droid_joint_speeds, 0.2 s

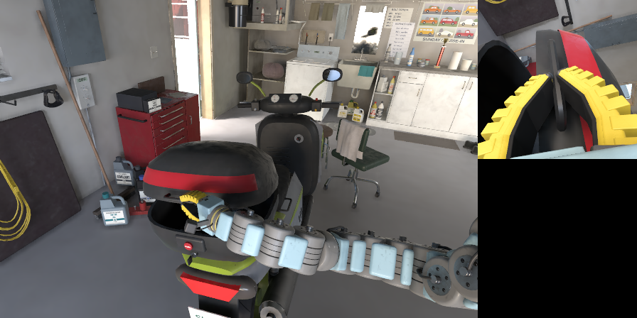R joints -27 4 28 28 -10 -24 -28, 793 -1 1185, 95 -29 -12, 12 -3 99, 3. Torso joints 382. Base. Camera 392 513 1659, 37 -80 -47, -90 -43 2

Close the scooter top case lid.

[-0.52, -0.15, -0.01, -0.16, -0.78, 0.13, 0.33, 1.00, 0.001, 0.000, 0.000, 0.00]
